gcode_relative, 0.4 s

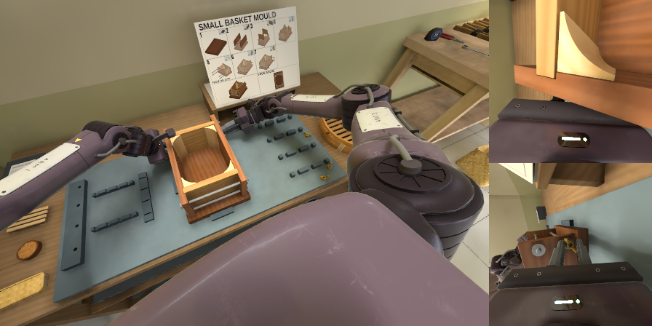R 608 -283 70, 35 84 -41, -9 -41 -91, 23. L 653 -49 70, 42 -34 -84, -85 16 -50, 16. Base. Head -35 56. Camera 115 -42 638, 46 -32 -83, -57 -82 0

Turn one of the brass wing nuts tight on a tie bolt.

T1 G91 G1 X0.3 Y0.5 Z-0.5 A7.3 B42.1 C-20.6 S22.3
T2 G91 G1 X0.0 Y0.0 Z0.0 A0.0 B0.0 C0.0 S0.0
